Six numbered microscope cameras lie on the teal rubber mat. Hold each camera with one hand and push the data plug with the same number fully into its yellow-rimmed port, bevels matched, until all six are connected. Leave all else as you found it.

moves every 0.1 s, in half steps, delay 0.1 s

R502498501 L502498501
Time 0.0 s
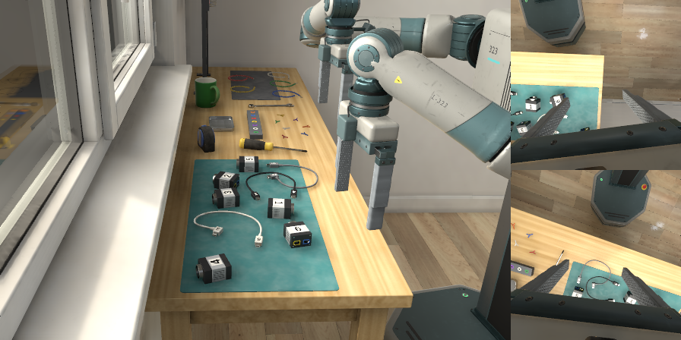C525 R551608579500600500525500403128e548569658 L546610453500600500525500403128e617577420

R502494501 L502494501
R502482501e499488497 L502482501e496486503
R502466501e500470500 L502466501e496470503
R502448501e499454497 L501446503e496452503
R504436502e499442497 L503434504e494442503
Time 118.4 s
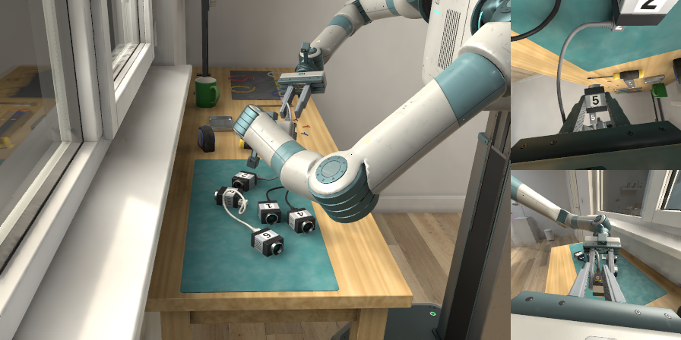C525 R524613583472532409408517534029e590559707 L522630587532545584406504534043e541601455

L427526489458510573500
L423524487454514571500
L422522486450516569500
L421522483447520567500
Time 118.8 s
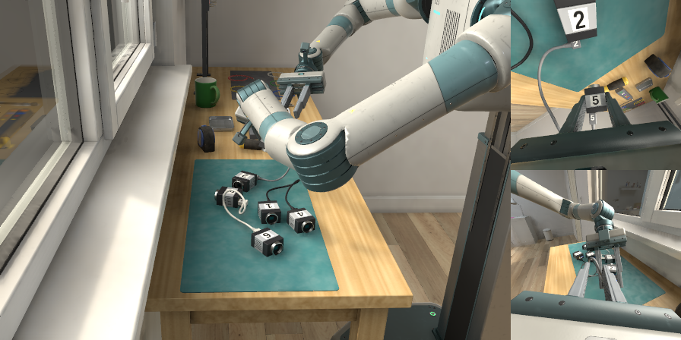C525 R523613584472532410408517535031e590559707 L512633586515569571412477542044e531587457

R512492495498496499500 L417524481443520565500
L419520482442524562500
L423516482441526557500
L426514482438530553500
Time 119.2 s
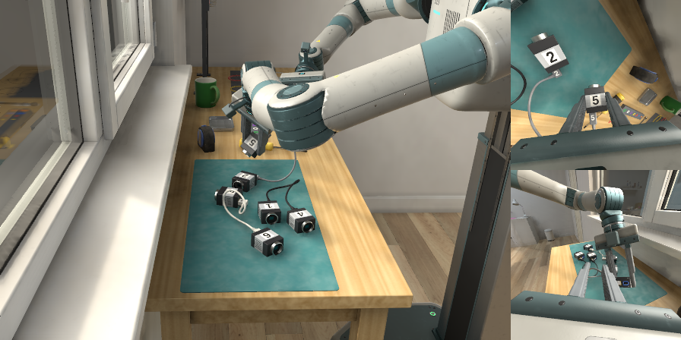C525 R524613583473532409407517534028e590559707 L500637584495588547428464560044e522574467

L427512480436530550500
L427510480433532546500
L428510478430532543500
L431508480429532537500e496438638
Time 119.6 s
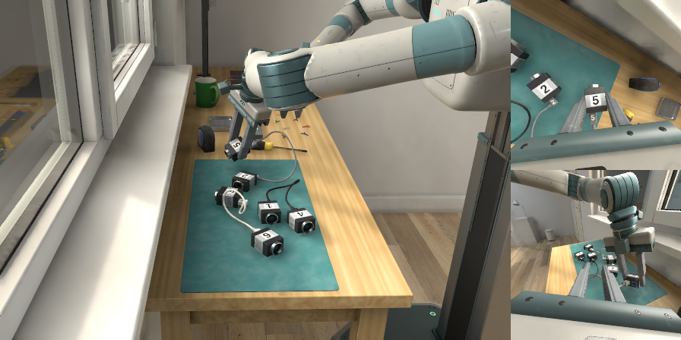C525 R524613583473532409407518533028e590559707 L488640581477595519449471581043e517562483

R503490504 L440514482434528531500e505456633
R504480513 L448520484442524524500
R506464528503500499500 L464534488459516517500
R506454537507500499508 L480544492475510509500
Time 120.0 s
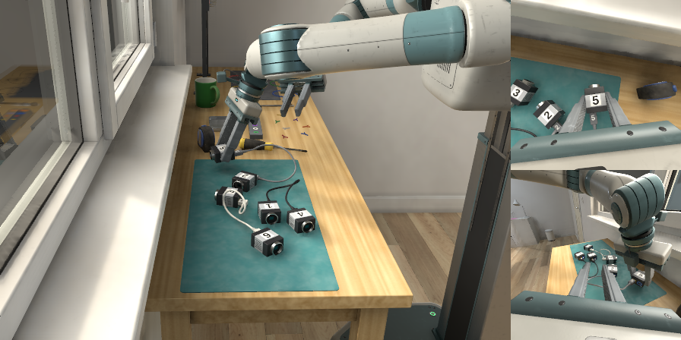C525 R525612584473532409407517533028e591558707 L479643579462592492465494593043e517554503

R506462537516500495500 L494542495
R506480532526500493500 L500532496
R505496530534500491509 L501520498499502502518
R502508530540500489500 L503512499
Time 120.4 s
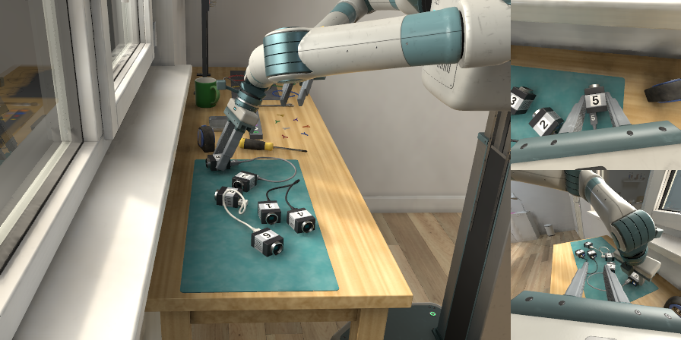C525 R525607590474540412408517535046e594550709 L477649578459590486467500595043e519557510

R501516532546500486500
R498522533550500486500
R497528537558502483508 L503494499
R496532546571502481500 L501482498
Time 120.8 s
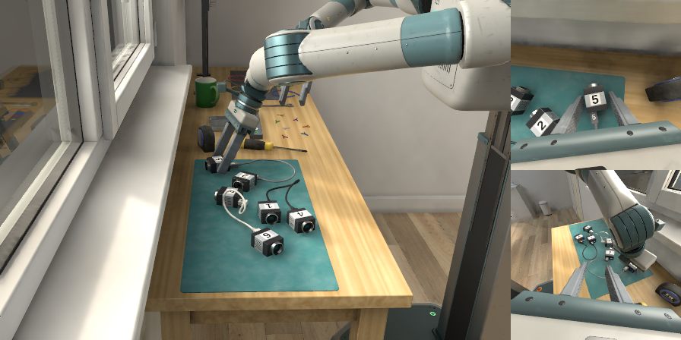C525 R526609595479560423408515537054e593546710 L477651579459590486468500595061e519558510

R496534555581502479509 L501462498
R496534563588502478500e378518457 L502436496501500498500
R497532566591502478500 L505416498505500491500
R499528567591502478500 L507408499507498479500
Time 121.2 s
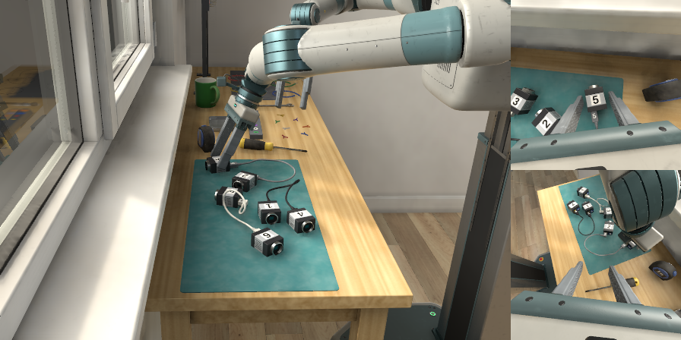C525 R526615603488587453410510542062e582548706 L477645579459590486468500595061e518556509

R500520561584502478500 L512410502513498462500
R502512548567502483500 L516414504520500445500
R503506533548500487500 L521424504522500437500
R504502518529500492500 L518438505520500445500
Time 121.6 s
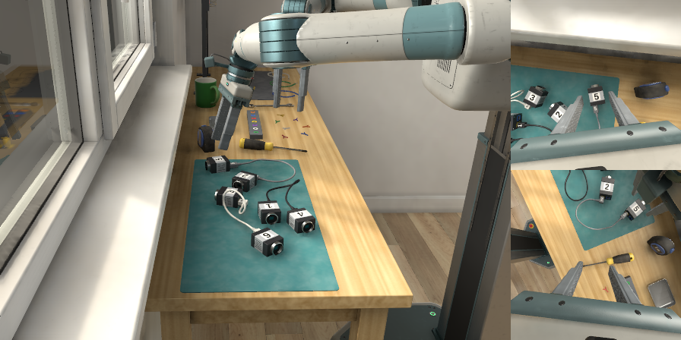C525 R525618612497600491411502546062e561551697 L478632579478597492467500595061e516549505

L518456505515500458500
L512474504
hold
hold
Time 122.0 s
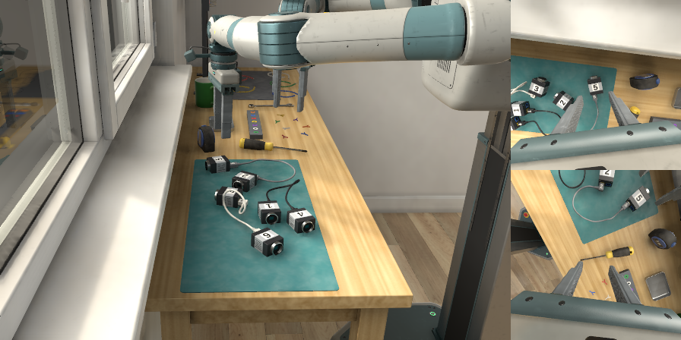C525 R525619613500600500411500546062e555551693 L480626580499600499468501595061e516548503

hold
hold
hold
R503498499
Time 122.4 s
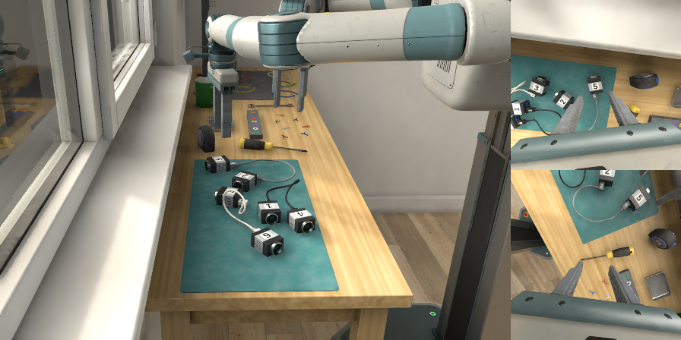C525 R525619613500600500411500546062e554551692 L480625580500600500468501595061e516548503

hold
hold
hold
hold
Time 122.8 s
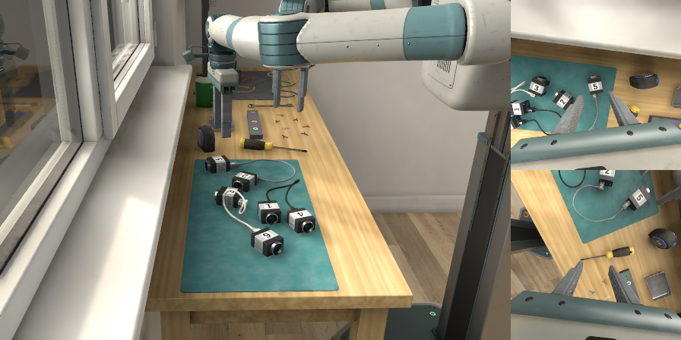C525 R526619613500600500411500546062e554551692 L480625580500600500468501595061e516548503

done
